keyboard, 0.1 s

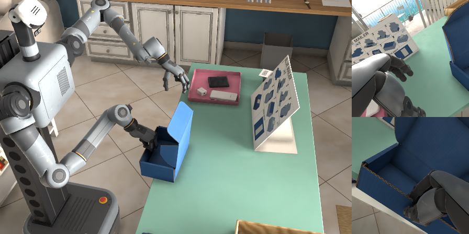R -135 1148 1179, 6 100 3, 96 -5 -28, 0, tips 16 40 123, 24 53 124, 6 53 124, -13 40 63. L -18 1007 1420, 2 98 -21, -95 8 29, 70, tips 17 -3 123, 28 -90 124, 6 -90 125, -13 -40 66. Base. Camera 1985, -1 64 77, 100 2 0

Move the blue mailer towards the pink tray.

R> a3 r12 w1 l2 ring 0 0 -2
